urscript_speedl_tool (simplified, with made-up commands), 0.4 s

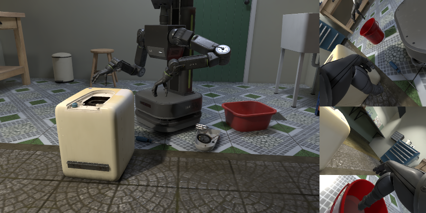R -429 418 1778, -27 94 -21, -74 -34 -58, 81, tips 13 -10 103, 18 89 104, 3 90 105, -11 90 102, -24 88 86. L 9 426 1515, 6 99 -12, 94 -10 -32, 50, tips 13 -8 105, 18 -71 106, 3 -71 105, -10 -71 102, -23 -73 92. Base. Camera 779, 0 31 95, 100 0 0

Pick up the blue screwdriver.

right: speedl(in_tool([0.000, 0.000, 0.000, 0.00, 0.00, 0.00]), a=5)
right: rq_move(0)
right: set_thumb([0.000, 0.000, 0.000])
right: set_index([0.000, 0.000, 0.000])
right: set_middle([0.000, 0.000, 0.000])
right: set_ring([0.000, 0.000, 0.000])
right: set_little([0.000, 0.000, 0.000])
left: speedl(in_tool([0.042, -0.056, 0.081, -0.04, -0.10, 0.69]), a=5)
left: rq_move(96)
left: set_thumb([0.000, 0.000, 0.000])
left: set_index([0.000, 0.000, 0.000])
left: set_middle([0.000, 0.000, 0.000])
left: set_ring([0.000, 0.000, 0.000])
left: set_little([0.000, 0.000, 0.000])
set_base([0.000, 0.000, 0.000])
